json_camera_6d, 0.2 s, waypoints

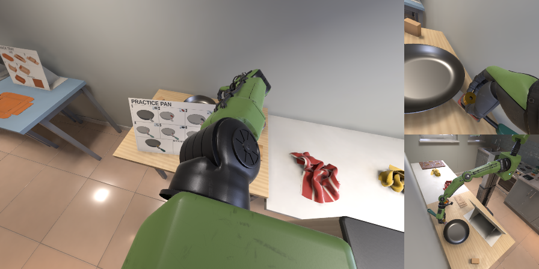R 134 -230 918, -13 61 78, -42 -75 51, 23, tips 12 28 124, 24 66 125, 7 66 125, -10 43 56. Base. Head -74 56. Camera 699, 0 -57 -82
{"arm": {"position": [0.134, -0.230, 0.918], "rotation": [-0.898, 0.265, -0.351, -0.421, -0.747, 0.514], "gripper": 0.023, "thumb": [0.012, 0.028, 0.124], "index": [0.024, 0.066, 0.125], "middle": [0.007, 0.066, 0.125], "ring": [-0.010, 0.043, 0.056]}, "base": [0.000, 0.000, 0.000], "head": [-1.300, 0.970]}

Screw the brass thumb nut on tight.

{"arm": {"position": [0.134, -0.230, 0.919], "rotation": [-0.901, 0.261, -0.347, -0.416, -0.750, 0.514], "gripper": 0.009, "thumb": [0.015, 0.038, 0.122], "index": [0.023, 0.062, 0.124], "middle": [0.007, 0.061, 0.124], "ring": [-0.010, 0.043, 0.055]}, "base": [0.000, 0.000, 0.000], "head": [-1.299, 0.970]}
